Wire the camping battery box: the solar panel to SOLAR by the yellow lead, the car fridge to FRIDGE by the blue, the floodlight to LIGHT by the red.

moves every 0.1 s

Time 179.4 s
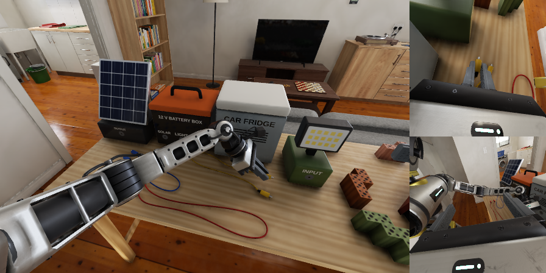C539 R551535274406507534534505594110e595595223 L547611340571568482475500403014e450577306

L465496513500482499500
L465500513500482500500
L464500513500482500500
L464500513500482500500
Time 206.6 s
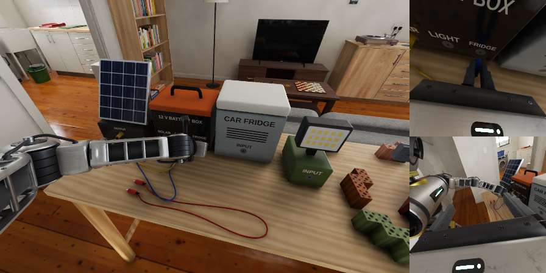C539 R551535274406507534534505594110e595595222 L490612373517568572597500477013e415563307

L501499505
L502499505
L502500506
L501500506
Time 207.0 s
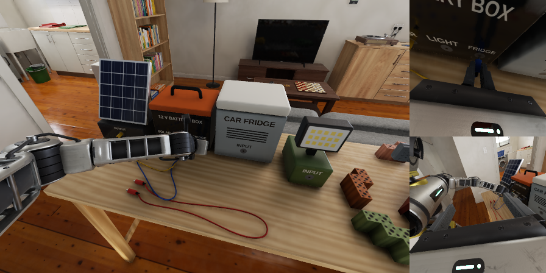C539 R551535274406507534534505594110e596595222 L491612375517568572597500477013e417563308

L501500505
L500499506
L500499507
L501499508
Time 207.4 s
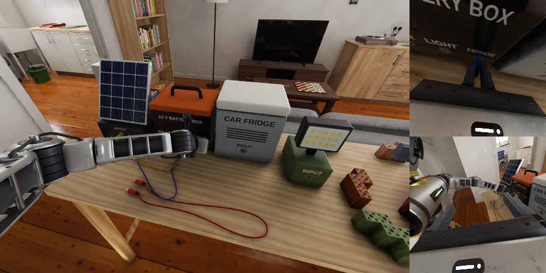C539 R551535274406507534534505594110e596595223 L492612377517568571597500477013e418562309

L501499509501499500500
L501499510
L501499512
L501499509
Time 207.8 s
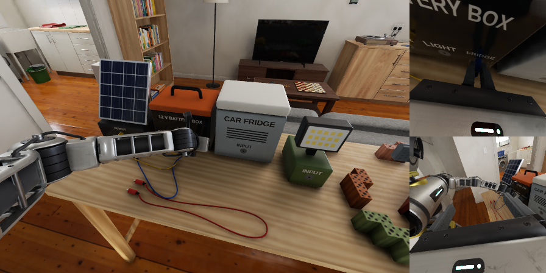C538 R551535274406507534534505594110e596595223 L492612379517569571597500477013e419562309

hold
hold
L500499506
L499500503
L499500501
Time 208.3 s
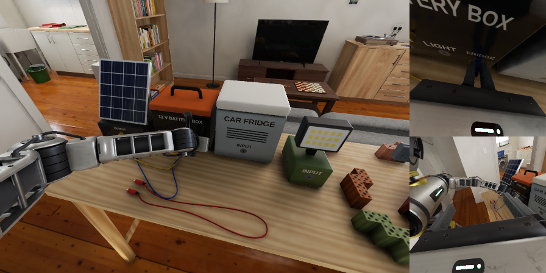C539 R551535274406507534534505594110e596595223 L492612378517568571597500477013e418562309

L499499499
hold
L499499499
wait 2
L500500500500500500500
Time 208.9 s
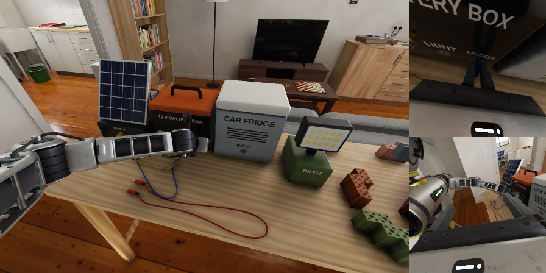C539 R551535274406507534534505594110e595595222 L492612378517568572597500477013e418563308

hold
hold
hold
L499500499500500500517
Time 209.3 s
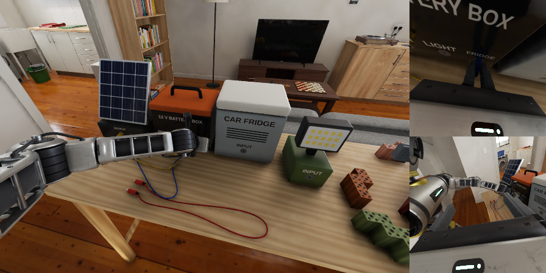C539 R551535274406507534534505594110e595595222 L492612378517568571597500477018e418563309

hold
L500500500
hold
L500495497500500500506
L498484491
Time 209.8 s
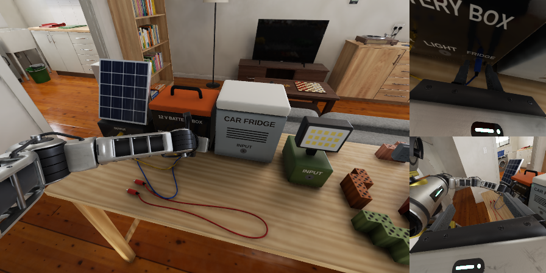C539 R551535274406507534534505594110e595595222 L492612377517568571597500477036e418562308

L492476485500498500500
L484475481500495501500
L476479483500491501500
L468488491500486500500
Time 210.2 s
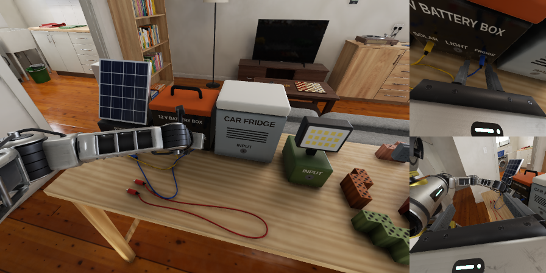C539 R551535274406507534534505594110e595595222 L485601370511568573599500484036e411559307

L462497499500483500500
L460500502500481500500
L460499502500481500500e490496495
L460498502501481500500e490496495
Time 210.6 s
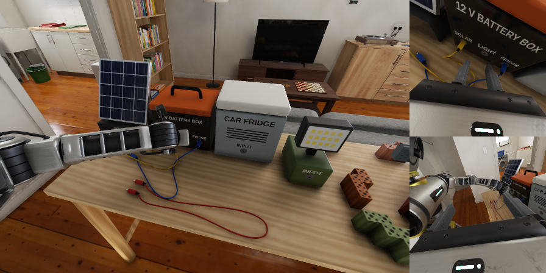C539 R551535274406507534534505594110e595595222 L468600370492568573599500512036e406558304

L460498501501481501500e490496495
L460499501500481501500
L461498501500482500500
L460499500500482500500
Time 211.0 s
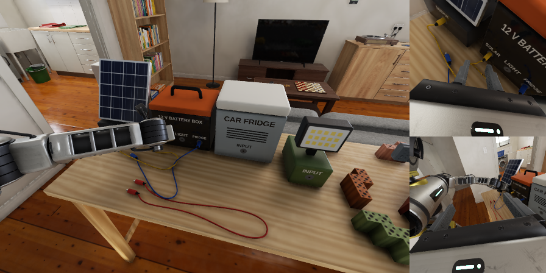C539 R551535274406507534534505594110e595595222 L451599370471567568592500539036e402557301

L460499500500481501500
L460499500500481501500
L462500499500482500500
L465503499500484500500
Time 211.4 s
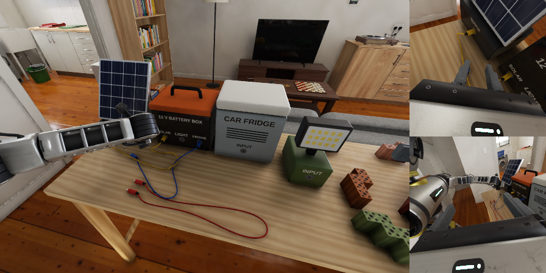C539 R551535274406507534534505594110e595595222 L433599370453567558578500563036e399556299

L473509500500487500500
L486517500500493500500
L496519500
L500511500
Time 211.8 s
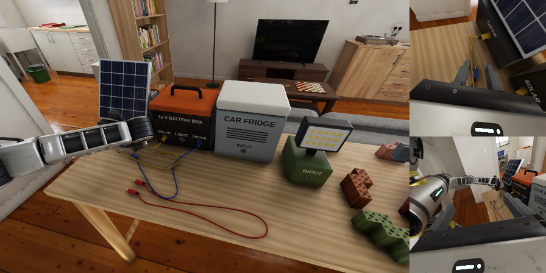C539 R551535274406507534534505594110e595595222 L426605370446567551569500572036e399558298

hold
hold
hold
hold
L493507507500497500485
